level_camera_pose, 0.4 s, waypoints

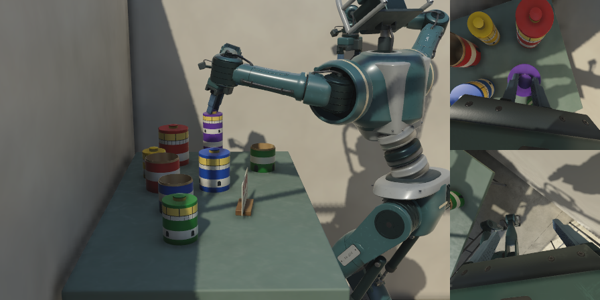R 473 267 2122, 0 100 0, 67 0 74, 110. L -44 378 1906, -29 94 18, 53 0 85, 26. Base. Camera 602, 0 27 96, 100 0 0
R618567781500600500567500574110 L489594726471594518553500585026 B500500500

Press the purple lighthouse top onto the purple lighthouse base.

L489608726470594518553500585000
